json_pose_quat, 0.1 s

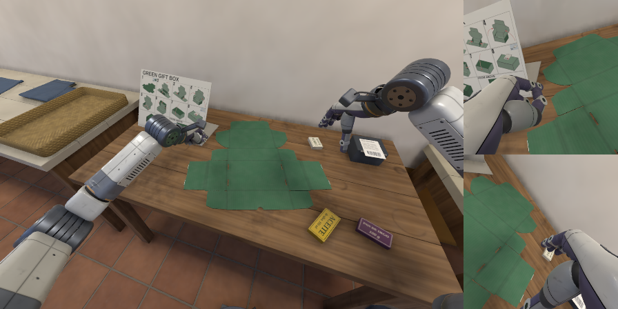R 509 -362 268, 0 0 -100, 100 0 0, 96, tips 15 -12 123, 21 106 124, 4 106 125, -13 107 122, -28 104 102. L 657 42 131, 4 -32 -95, -99 10 -8, 0, tips 32 -78 94, 28 -106 124, 6 -41 64, -10 -37 59, -22 -37 55. Base. Head -7 45. Camera 131 -10 602, 70 -9 -70, -12 -99 0
{"right": {"position": [0.509, -0.362, 0.268], "rotation": [0.001, 0.707, 0.707, 0.000], "gripper": 0.096, "thumb": [0.015, -0.012, 0.123], "index": [0.021, 0.106, 0.124], "middle": [0.004, 0.106, 0.125], "ring": [-0.013, 0.107, 0.122], "little": [-0.028, 0.104, 0.102]}, "left": {"position": [0.657, 0.042, 0.131], "rotation": [0.092, 0.658, -0.735, 0.135], "gripper": 0.000, "thumb": [0.032, -0.078, 0.094], "index": [0.028, -0.106, 0.124], "middle": [0.006, -0.041, 0.064], "ring": [-0.010, -0.037, 0.059], "little": [-0.022, -0.037, 0.055]}, "base": [0.000, 0.000, 0.000], "head": [-0.125, 0.781]}

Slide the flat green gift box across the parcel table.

{"left": {"position": [0.659, 0.044, 0.121], "rotation": [0.090, 0.659, -0.734, 0.135], "index": [0.029, -0.109, 0.122], "ring": [-0.010, -0.038, 0.059], "little": [-0.021, -0.037, 0.055]}}
